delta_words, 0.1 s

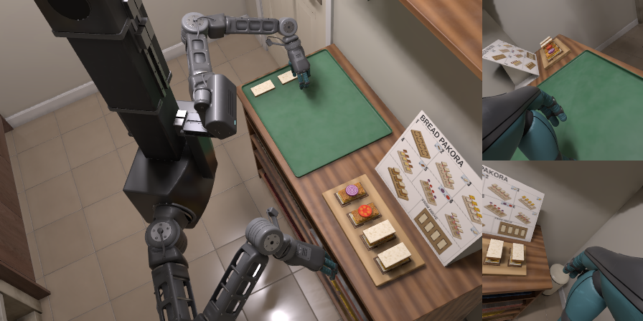R 4 1270 449, 0 100 0, 98 0 -21, 96, tips 15 -12 123, 21 106 124, 4 106 125, -13 107 122. L 14 1506 1306, 1 100 -1, -41 1 91, 59, tips 15 -10 124, 23 -84 125, 6 -84 125, -10 -40 66. Base. Camera 2404, -12 84 53, 99 14 0

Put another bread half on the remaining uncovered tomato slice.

R right 0 L left 18 down 16 away 54 tipaway 0 close 1t500500500i500501500m500500500r500499500
